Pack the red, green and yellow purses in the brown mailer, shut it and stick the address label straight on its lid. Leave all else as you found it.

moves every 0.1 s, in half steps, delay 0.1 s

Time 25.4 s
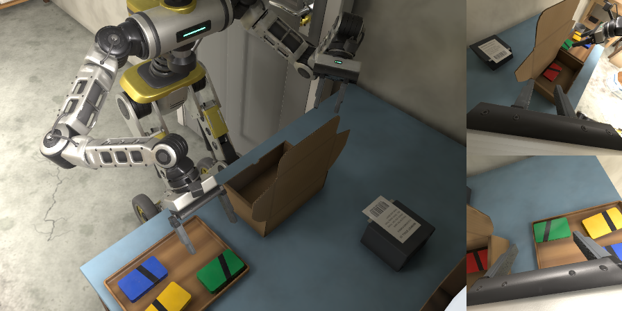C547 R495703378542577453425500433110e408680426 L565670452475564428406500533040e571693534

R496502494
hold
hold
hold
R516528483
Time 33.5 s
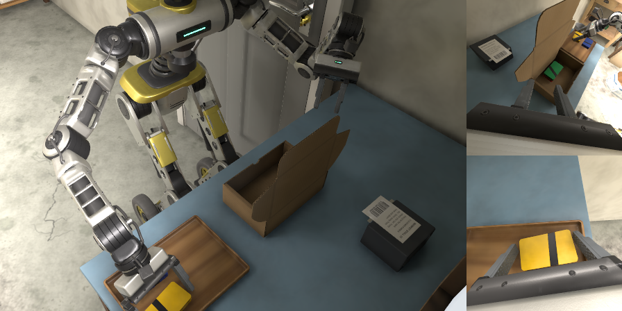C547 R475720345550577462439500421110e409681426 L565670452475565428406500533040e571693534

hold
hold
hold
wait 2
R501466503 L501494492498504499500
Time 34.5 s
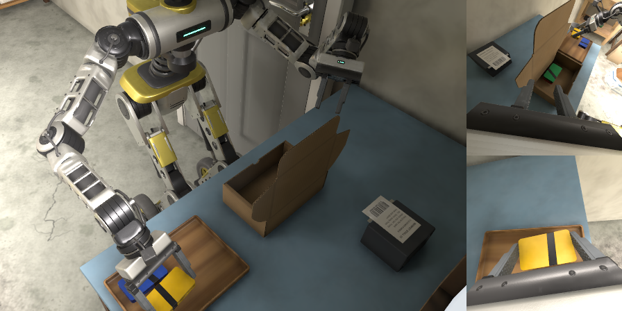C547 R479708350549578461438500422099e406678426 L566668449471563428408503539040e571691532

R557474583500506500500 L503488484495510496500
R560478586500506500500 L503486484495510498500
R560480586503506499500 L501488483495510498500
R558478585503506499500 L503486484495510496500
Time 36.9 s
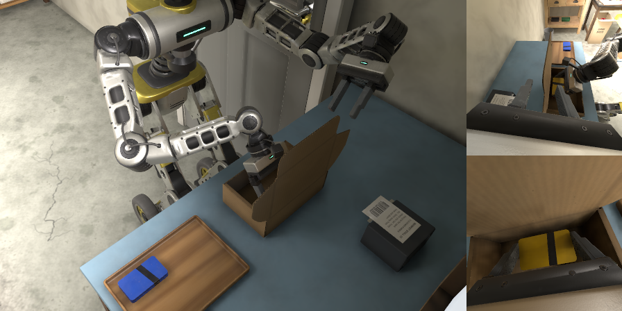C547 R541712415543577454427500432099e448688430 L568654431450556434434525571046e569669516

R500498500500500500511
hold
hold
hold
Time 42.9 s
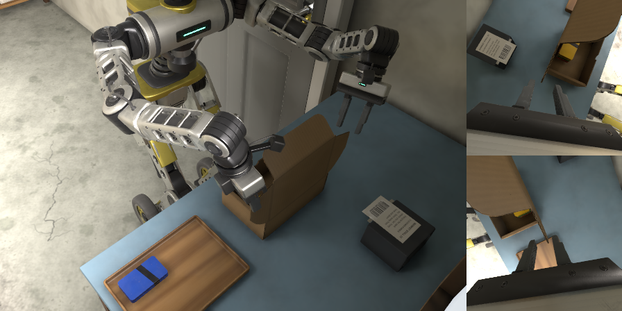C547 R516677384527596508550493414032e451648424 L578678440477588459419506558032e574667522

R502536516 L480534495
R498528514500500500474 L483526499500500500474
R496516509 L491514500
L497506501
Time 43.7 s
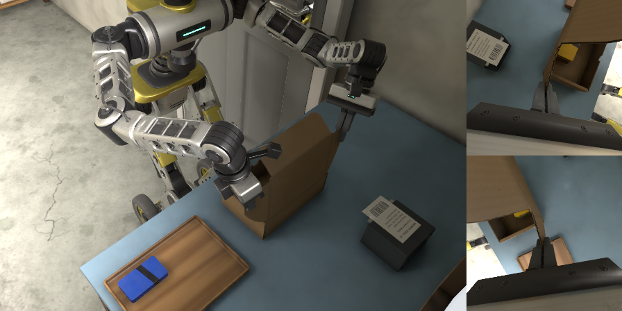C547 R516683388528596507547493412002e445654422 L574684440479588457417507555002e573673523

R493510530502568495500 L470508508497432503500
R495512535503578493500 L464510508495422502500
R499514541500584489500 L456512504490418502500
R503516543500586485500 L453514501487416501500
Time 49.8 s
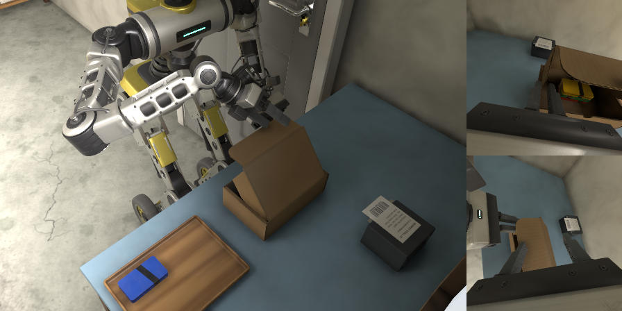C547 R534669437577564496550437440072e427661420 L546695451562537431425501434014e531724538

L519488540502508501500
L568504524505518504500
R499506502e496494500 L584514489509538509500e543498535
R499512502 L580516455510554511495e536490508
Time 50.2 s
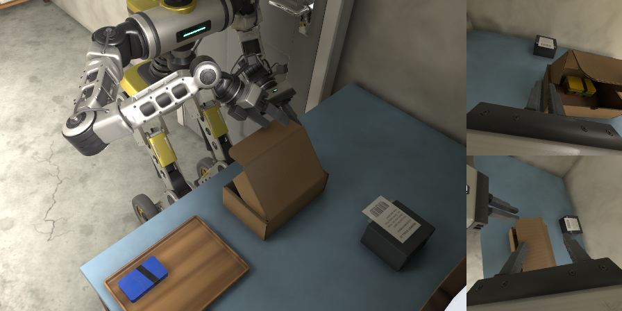C547 R534669437577564496550437440072e427661420 L553693457553541426418501443014e534725544

R497514501 L573520436510558516500e556474488
R497514501 L564522430511560518497e579456476
R499512502 L559522432511558518500
R499514502 L556522435511552518500
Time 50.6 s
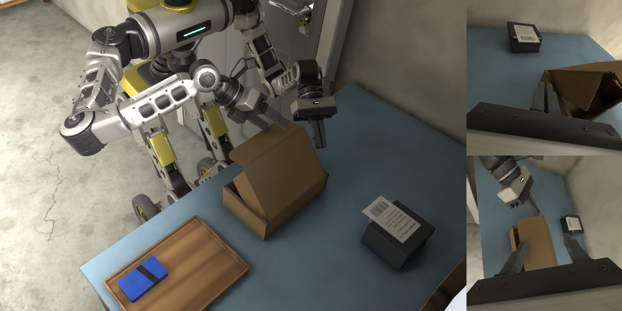C547 R533672438577564496549437440072e426661420 L568698444511552415402493483003e546719543

R499512502 L546520437510548518495
R499512502 L531520441507544514500
R500512500 L519520443508540512500
R500512500 L485524436506536507500
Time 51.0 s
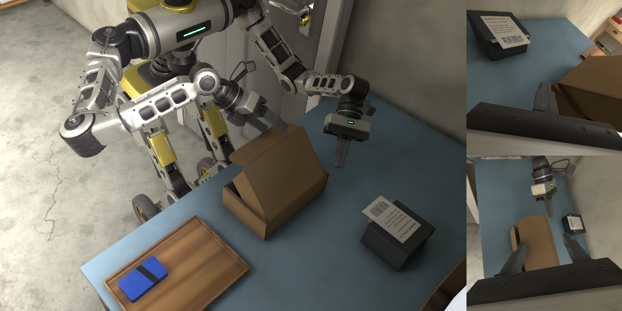C547 R533675438577564496549437440072e426662420 L577702430475556421403481517000e559705532

R501514498 L449526429502532501500
R503518499 L437526445501530498500
R506524496 L449518473501528498500
R509526495 L468512492503518499500
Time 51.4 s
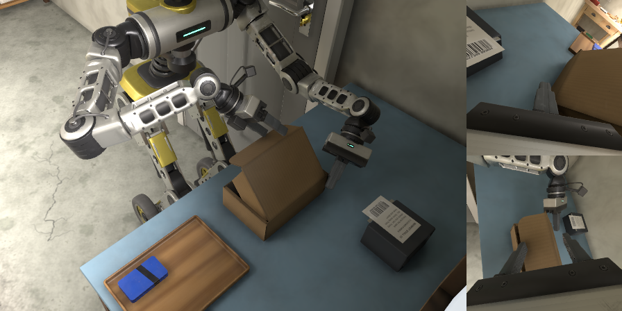C547 R533678438577564496549437440072e425664420 L568707418456557431411479540000e558694518

R511524496
R511520496
R511516494 L498504499500500500500
R509512495
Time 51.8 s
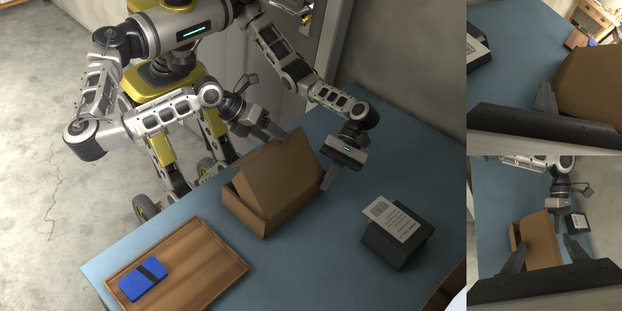C547 R535683437577564496550437440072e426666420 L565707418452557434413479545000e557692515

hold
L499504502
hold
R502502501500500500490
R504508500
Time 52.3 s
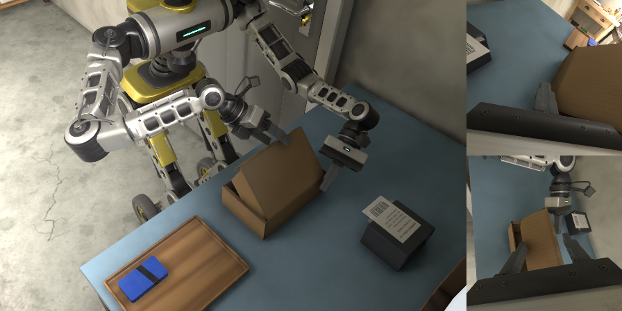C547 R536684436577564496550437440072e427667420 L565707417452557434413479545000e557692516

R509516500500500500490
R509526504
R506534507500502500493
R506536507
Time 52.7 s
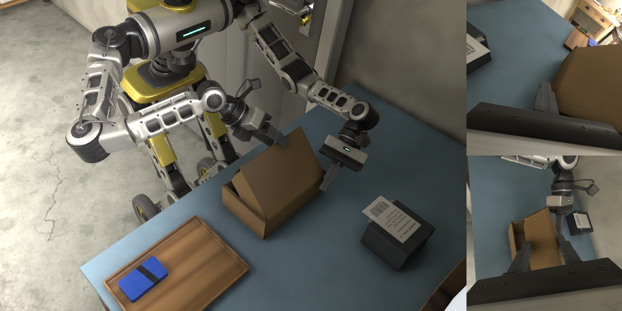C547 R537686437576564496550437440052e427668421 L565707417452557433413479545000e557692516

R506538507500500500500
R504534506
R505530504
R503524503
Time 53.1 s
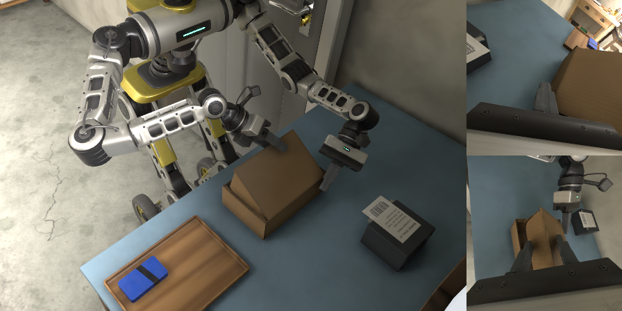C547 R537693439577564496550437440047e427672421 L565707418452557434413479545000e557692516

R500520504
R500516504
hold
hold
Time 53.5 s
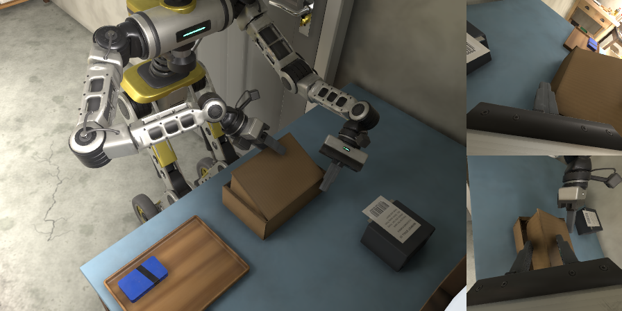C547 R537697440577564496549437440047e427674422 L565707418452557434413479545000e557692516

hold
R499496506502500501507 L513480499
R492492514 L524460500497500497510
R485492519 L525454498487504490507
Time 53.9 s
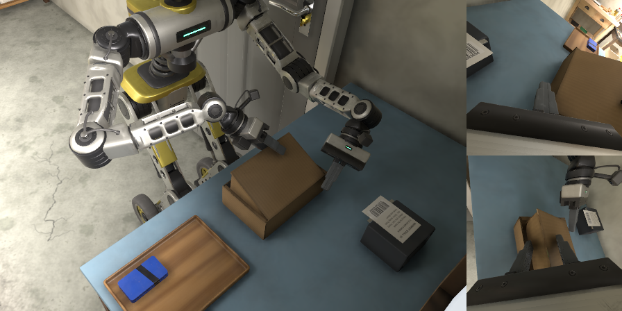C547 R536696441577564496549437440054e427674422 L567705417452557433413479545000e558691515

R483502519 L518466495478508481500
R485518518 L514474493471510476504
R487534514 L510478492466512474512
R492540507 L509482491465512471500
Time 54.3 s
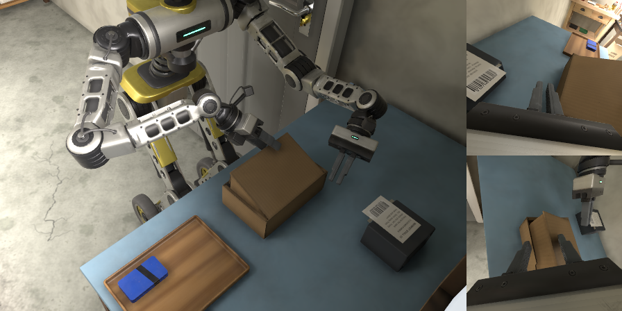C547 R533698445577564496549437440054e425674422 L571697416456552427415501552016e560689516

R496540505 L509482491464512468505
R499534502 L509484491466512469500
R500530500 L509486491468510468506
R500524500 L509490491474504466500
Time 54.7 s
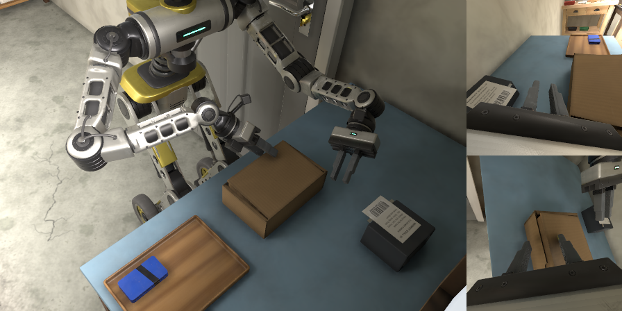C547 R532705446577564496549437440054e423678423 L572693414459541418424535555027e559693518

R501520498 L510494492481500465504
L512496492487494466500
R500500500 L515498491493490466505
R496472505e501482494 L517500492498486466500
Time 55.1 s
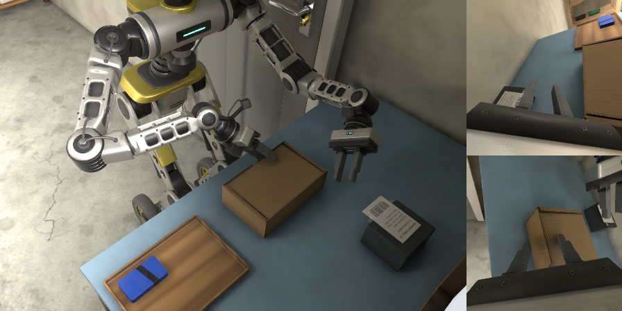C547 R532708445577564496549437440054e423680424 L575692413471539412436560548036e559696520

R491446500504502502489e500466489 L519502493502482466503
R483446475515508507500e487462490 L520506496508476464500
R476460445529516513483e477462492 L522506495509472465504
R472468426536522516500 L524506495513468466500
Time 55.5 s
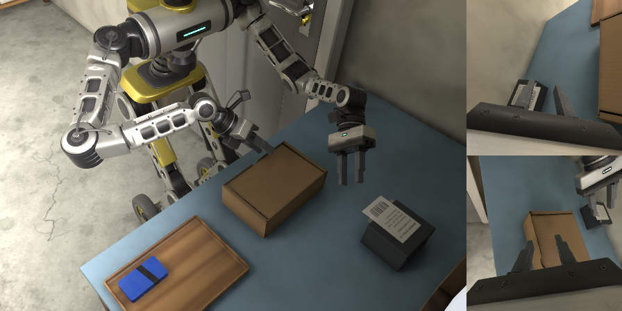C547 R529699442574567498549444433029e421675422 L579693411497546411448575541043e559697522

R469470418540524518486 L523508497516464465503
R468472415542524519500 L524506500516464464500
R469472418545524518486 L524504500516464465504
R469472418543524517500 L526504501516464465500
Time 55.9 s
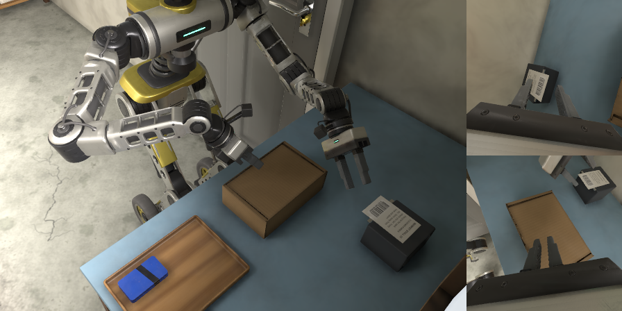C547 R523692424565576508540475412000e417668421 L584694411532552421459583538050e557697519

R471474423538522517500 L523502502515466467500
R483484455524514511500 L514500502510478478500
R495494487
R500500500502500501500
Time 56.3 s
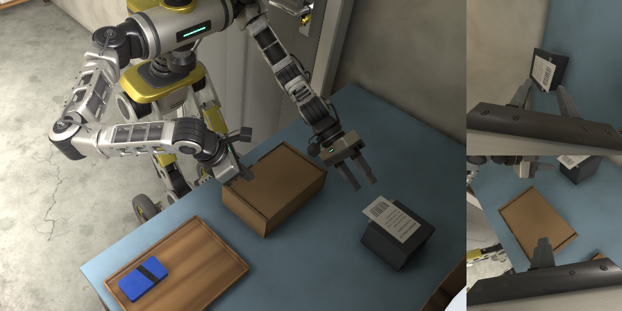C547 R518688411559579518529500404000e419665421 L588695411556550434468587538050e554694514

R500502500500500500500
L502504496
L515514481
L528524467
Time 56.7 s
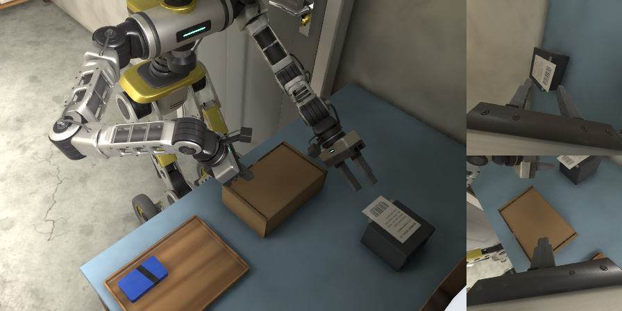C547 R518688412559579518529500404000e419665421 L589695410556550434468587538050e554694514

L527524468
L521518477
L515514481
L515514482
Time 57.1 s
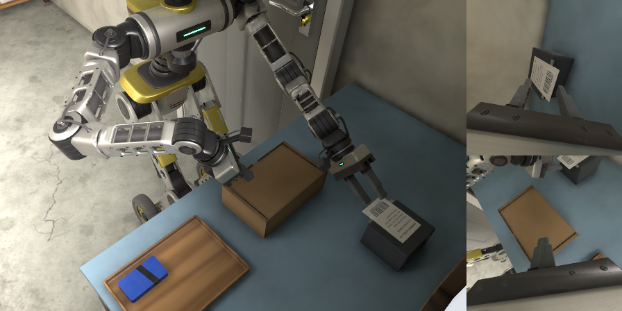C547 R518688411559579518529500404000e419665421 L594700404556550434468587538050e552689510

hold
hold
L500500500
L502502501500500500460
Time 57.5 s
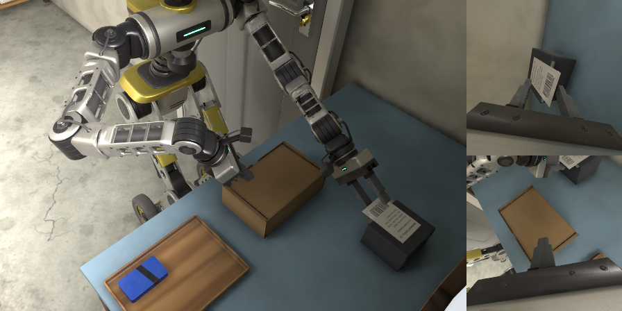C547 R518688412559579518529500404000e419665421 L595701402556550434468587538050e551687508

L500500500500500500460
L500500500500500500460
L500500500500500500483
hold
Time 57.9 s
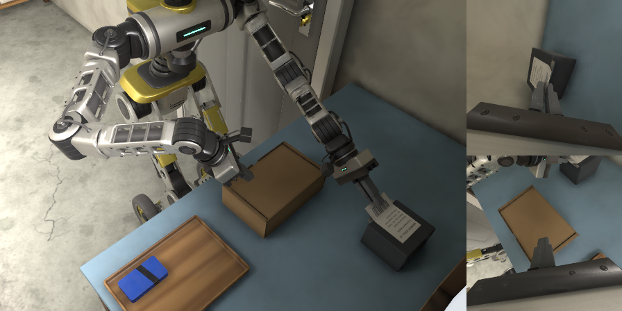C547 R518688411559579518529500404000e419665421 L596701402556550434468587538000e551687508

hold
hold
hold
L500482500
L500464500
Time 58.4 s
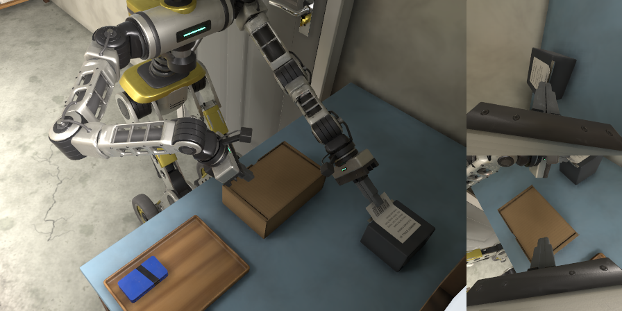C547 R518688411559579518529500404000e419665421 L596701402556550434468587538000e551687508

L500454500
L500452500
L500444500
L497434501
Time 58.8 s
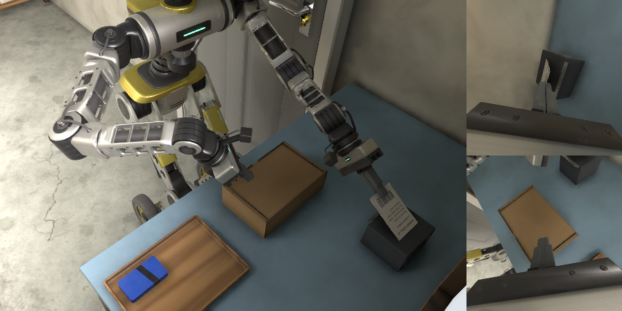C547 R518688411559579518529500404000e419665421 L596691402556550434468587538000e552684507

L487438505
L471448511
L444470521
L420492532500498500500
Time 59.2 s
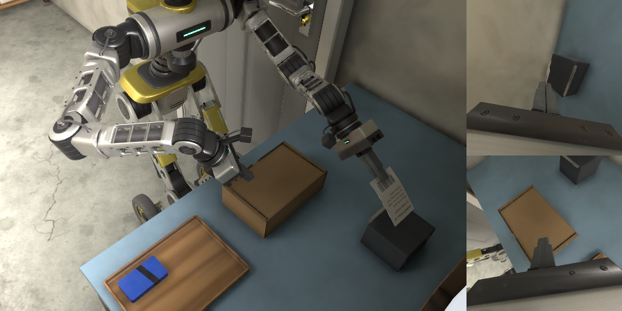C547 R518688411559579518529500404000e419665421 L591678404556550434468587538000e553680506

L407504537
L401506539500496500500
L401506539
L401506539
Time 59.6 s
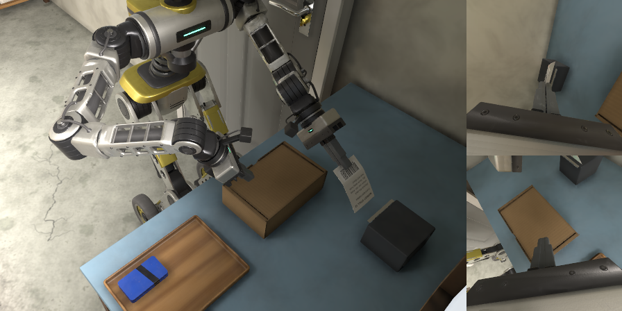C547 R518688411559579518529500404000e419665421 L570678412557549435467587537000e550689508

L399508538502498501500
L399508538502496501500
L401506539
L404508538500498500500
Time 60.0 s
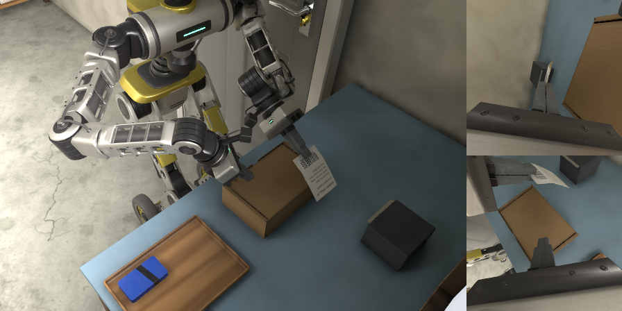C547 R518688411559579518529500404000e419665421 L549679421558550436466587537000e543695508

L418516531500498500500
L439520523
L468514512
L489506504
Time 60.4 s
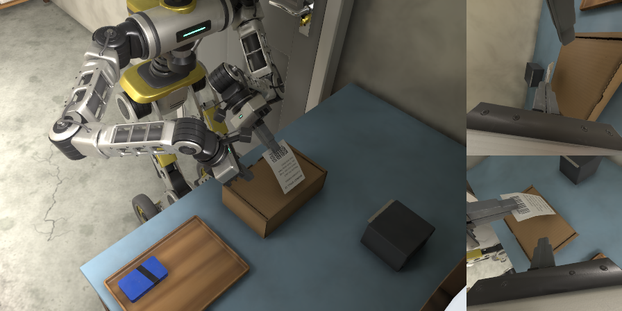C547 R518688411559579518529500404000e419665421 L533683427559550436466587536000e536699507

hold
hold
R530512507 L500522500500498500500
R560524512500498500500 L497544501
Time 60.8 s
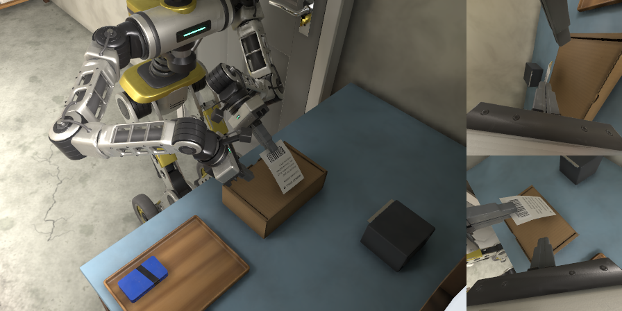C547 R518688411559579518529500404000e419665421 L532683428559550436466587536000e535700508

R572530515 L492550507
R569528513500498500500 L486542516
R563528515500498500500 L484538517
R557526515498498499500 L488538512
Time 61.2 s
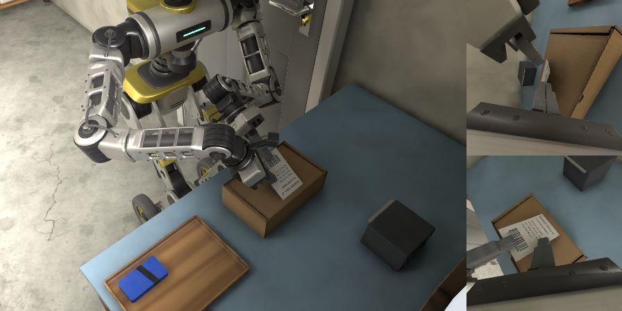C547 R533695415558579519531501405000e431667421 L530693430560550437466587536000e534705512

R542524514 L492534507
R525522513 L496530505
R512520508 L499518502
R504520502
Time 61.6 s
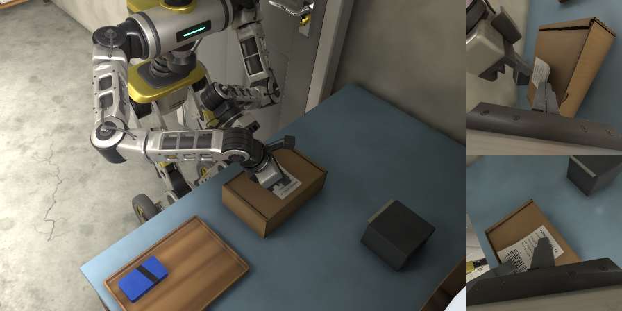C547 R541700418558579519532500405000e440669422 L529700431560550437466587536000e534709515

R500518500
R500514500
R500508500
L500500500500500500513
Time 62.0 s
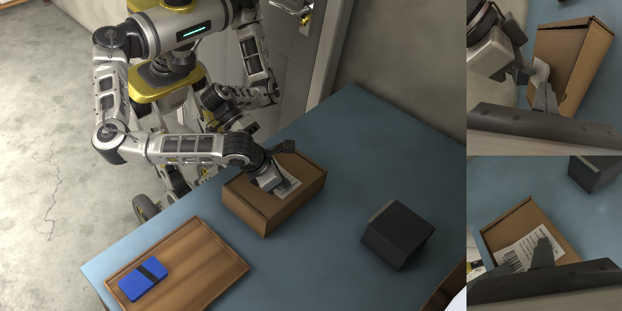C547 R542703418559579519532499405000e440671422 L529701431560550437466587536000e534709516

hold
hold
hold
L497500503
L483498519
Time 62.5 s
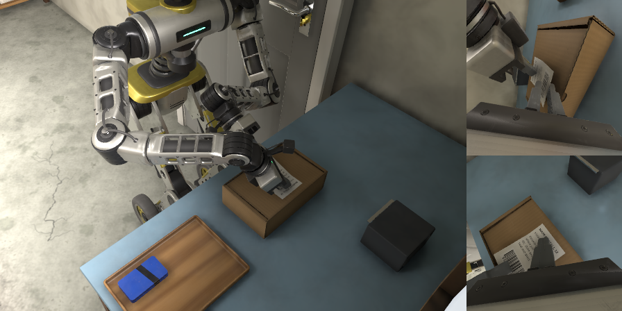C547 R542703418559578519532499405000e440671422 L529701431560550437466587536013e534709516

R497502501 L473496536500498500507
R492490507 L491492544502490501500
R483480519 L517486545502482501508
R472484529 L531480547500478500500e498506505
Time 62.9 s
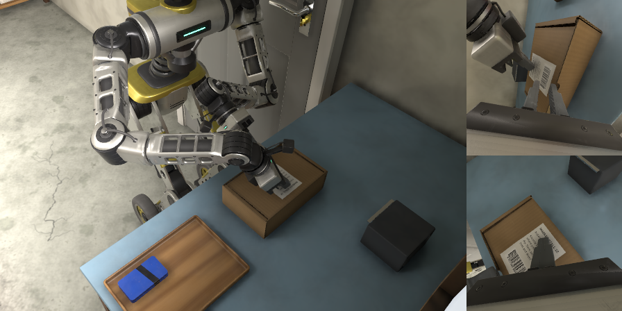C547 R541702418559579519531500405000e439671422 L526700438561550439464587535020e532711517

R465502535 L540478549500476500508e484514510
R478514525 L541480545500476500500e475518513
R493518510 L542482543500476500503e468518512
R499516502 L546482538500480500500e475514511
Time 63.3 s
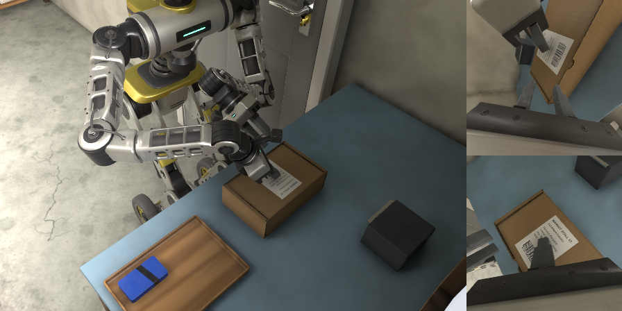C547 R535702425559579519531499405000e432671421 L533695448571550450459587529036e530713519

R500508500 L548480530501486498500e487510509
L552480521501492498500e489508510
R500502500 L553480513e482510510
R492490507 L556480512e486508507
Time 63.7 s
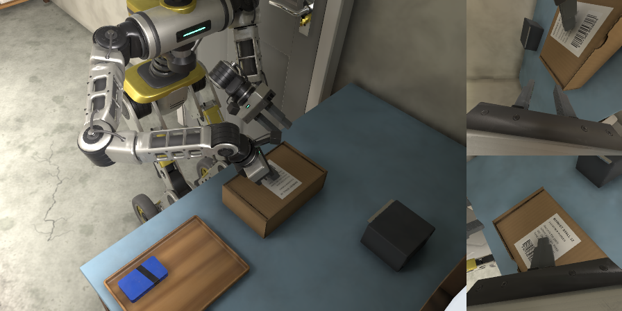C547 R535703425559579519531499405000e432672422 L544691455576550458456586524039e526716522

R484480517 L556482512
R472484529 L557482510
R467502535 L557480510
R476516524 L555480509
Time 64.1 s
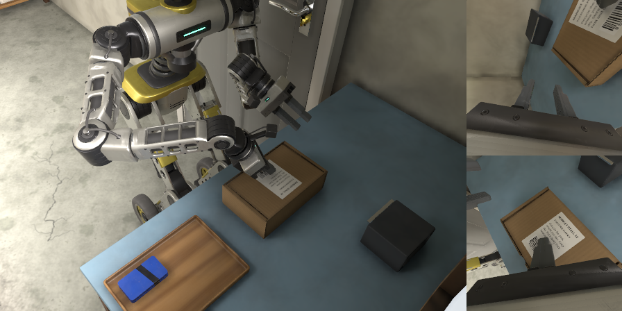C547 R532700429559579519531499405000e429671421 L557687458576550458456586524039e527716523

R492520507 L551482510
R500514500 L532490506
R502506501
L500500500
